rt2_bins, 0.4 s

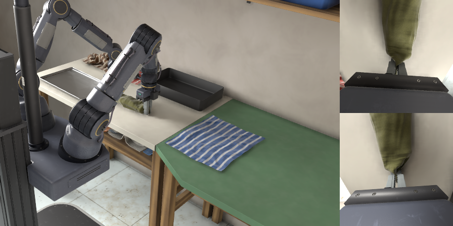R 483 -104 13, 0 0 -100, 100 0 0, 6. L 483 106 14, 0 0 -100, -100 -1 0, 7. Base. Camera -753 -1172 919, 70 53 -49, 63 -77 7

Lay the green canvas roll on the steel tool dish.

0 128 128 128 128 128 128 245 128 128 128 128 128 128 243 128 128 128
